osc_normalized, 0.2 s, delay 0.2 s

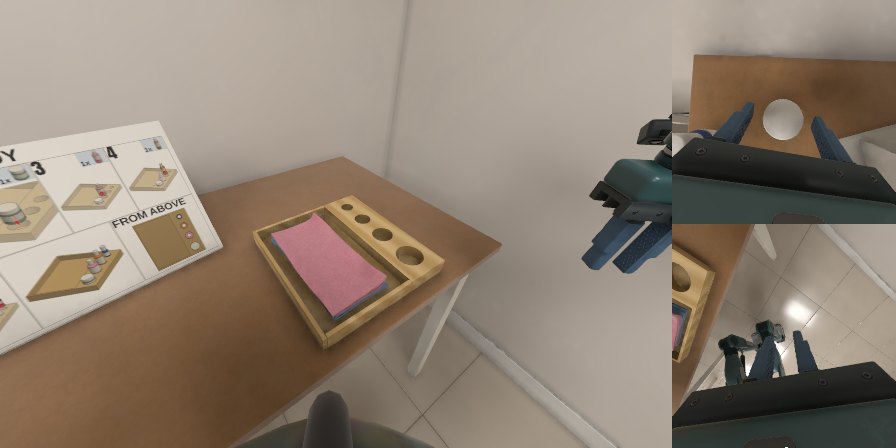R 321 -352 184, 0 1 -100, -18 -98 -1, 26. L 408 785 70, 58 20 -79, 33 -95 0, 80. Base. Camera 116 -2 405, 79 -2 -61, -2 -100 0

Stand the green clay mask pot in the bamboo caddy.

[0.000, 0.000, 0.000, 0.000, 0.000, 0.000, 0.53, 0.002, 0.003, -0.011, 0.000, 0.000, 0.000, -0.46, 0.000, 0.000, 0.000]
